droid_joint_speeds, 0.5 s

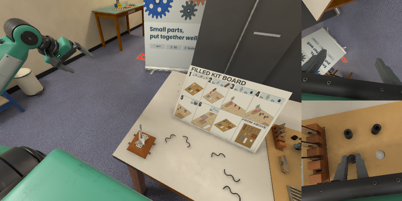R joints 61 66 -77 91 -120 49 35, 676 -479 804, 53 -2 -85, -3 -100 0, 18. L joints -15 73 47 118 80 -85 62, 490 549 1096, 65 -6 -76, -53 67 -51, 110. Torso joints 590. Base. Camera 128 34 1384, 65 30 -70, 42 -91 0

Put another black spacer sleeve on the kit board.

[-0.01, -0.01, 0.00, -0.01, -0.01, 0.00, 0.01, 1.00, 0.00, 0.00, 0.00, 0.00, 0.00, 0.00, 0.00, 0.00, 0.000, 0.000, 0.000, 0.000]
